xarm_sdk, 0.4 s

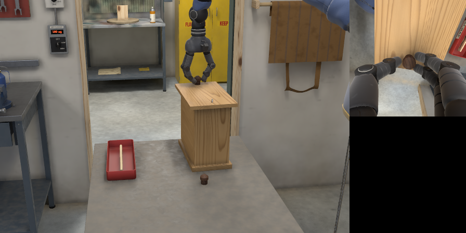R 717 -335 302, -1 2 -100, 93 37 0, 27, tips 0 -26 177, 15 24 178, -15 24 177. Base. Camera 668 1509 797, 8 -94 -34, -100 -8 -1
arm.set_servo_cartesian([716.9, -334.7, 301.9, -180.0, -1.0, 111.8])
arm.set_gripper_position(152)
arm.move_thumb(0.0, -25.5, 176.8)
arm.move_index(15.2, 24.2, 178.0)
arm.move_middle(-15.2, 24.2, 177.3)
base.move(0.0, 0.0, 0.0)

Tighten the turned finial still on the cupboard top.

arm.set_servo_cartesian([718.2, -334.7, 302.4, -180.8, -0.7, 156.8])
arm.set_gripper_position(159)
arm.move_thumb(0.0, -26.1, 176.8)
arm.move_index(15.2, 25.0, 178.0)
arm.move_middle(-15.2, 24.2, 178.3)
